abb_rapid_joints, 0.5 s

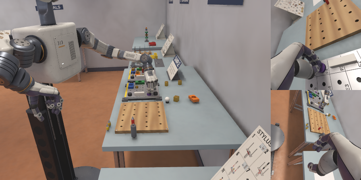R joints 62 113 -65 125 133 -67 -71, 295 -381 254, 0 1 -100, 26 97 0, 39, tips 15 20 124, 24 74 126, 6 74 125, -10 40 66, -22 39 59. L joints 3 63 -13 99 92 -60 -55, 453 364 35, 1 -3 -100, -52 85 -3, 0, tips 15 -45 121, 23 -53 124, 6 -53 123, -10 -43 57, -22 -41 52. Torso joints 791. Base. Camera 792 -872 589, -31 87 -39, 95 31 -5
T_ROB_R: MoveAbsJ [61.7,113.4,-65.1,125.4,133.4,-67.1,-70.8], vmax, fine, tool0;
T_ROB_R: g_MoveTo 39.5;
T_ROB_R: Set_thumb [15.2,19.6,124.2];
T_ROB_R: Set_index [24.0,74.1,125.6];
T_ROB_R: Set_middle [6.5,73.9,125.0];
T_ROB_R: Set_ring [-10.0,40.2,66.1];
T_ROB_R: Set_little [-21.6,39.5,59.4];
T_ROB_L: MoveAbsJ [2.5,62.5,-13.1,98.7,92.1,-59.6,-54.6], vmax, fine, tool0;
T_ROB_L: g_MoveTo 0.0;
T_ROB_L: Set_thumb [15.3,-45.4,121.3];
T_ROB_L: Set_index [22.7,-53.3,124.0];
T_ROB_L: Set_middle [6.0,-52.9,122.6];
T_ROB_L: Set_ring [-9.7,-43.1,57.1];
T_ROB_L: Set_little [-21.8,-41.1,51.9];
Set_torso [791.4];
Set_base [0.0,0.0,0.0];

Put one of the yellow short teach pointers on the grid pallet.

T_ROB_R: MoveAbsJ [61.7,113.3,-65.1,125.4,133.3,-67.1,-70.7], vmax, fine, tool0;
T_ROB_R: Set_thumb [15.3,19.5,124.2];
T_ROB_R: Set_index [23.3,74.1,125.7];
T_ROB_R: Set_middle [6.6,74.5,124.9];
T_ROB_R: Set_ring [-10.1,40.2,66.2];
T_ROB_R: Set_little [-21.4,39.7,59.1];
T_ROB_L: MoveAbsJ [1.1,64.6,-14.7,116.3,79.1,-55.4,-28.4], vmax, fine, tool0;
T_ROB_L: g_MoveTo 30.1;
T_ROB_L: Set_thumb [14.4,-24.2,124.3];
T_ROB_L: Set_index [23.8,-69.0,125.7];
T_ROB_L: Set_middle [6.0,-68.9,125.5];
T_ROB_L: Set_ring [-9.9,-40.8,65.6];
T_ROB_L: Set_little [-21.3,-39.6,58.0];
